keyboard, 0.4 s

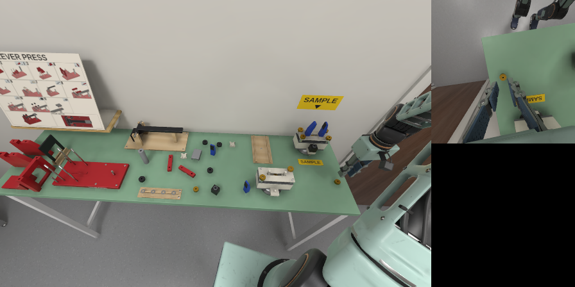R 515 622 370, 0 100 0, -100 0 -6, 26. Base. Camera 711, 0 77 64, 100 0 0

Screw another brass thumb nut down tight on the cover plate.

> f11
